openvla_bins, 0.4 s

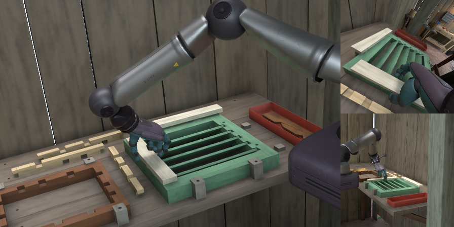R -60 111 1319, 0 83 55, 91 -23 34, 50, tips 15 14 124, 24 79 125, 6 79 125, -10 42 58, -22 41 53. Base. Camera 680, -10 -91 -40

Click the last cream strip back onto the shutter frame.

128 120 124 128 128 128 149 128 126 128 128 129 128 128 129 128 128 127 132 128 128 131 128 128 128
